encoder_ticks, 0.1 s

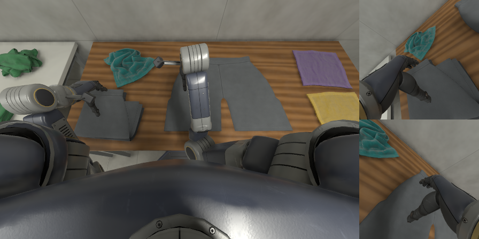R joints -57 34 32 107 -32 -98 9, 468 -23 945, 0 0 -100, 100 0 0, 96, tips 15 -12 123, 21 106 124, 4 106 125, -13 107 122, -28 104 102. L joints 95 23 -61 132 39 -102 -8, 350 330 940, 0 0 -100, -100 0 0, 96, tips 15 12 123, 21 -106 124, 4 -106 125, -13 -107 122, -28 -104 102. Torso joints 570. Base. Head 0 69. Camera 88 1 1405, 36 0 -93, 0 -100 0
1394,2433,2411,3266,1685,936,2153,96,15,-12,123,21,106,124,4,106,125,-13,107,122,-28,104,102,3131,2315,1355,3545,2491,883,1962,96,15,12,123,21,-106,124,4,-106,125,-13,-107,122,-28,-104,102,570,0,0,2048,2047,2831

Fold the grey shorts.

1424,2442,2410,3246,1716,956,2096,88,15,-1,124,21,95,125,4,94,125,-13,95,122,-28,95,106,3130,2307,1346,3553,2507,876,1937,88,15,1,124,21,-95,125,4,-94,125,-13,-95,122,-28,-95,106,570,0,0,2048,2048,2830
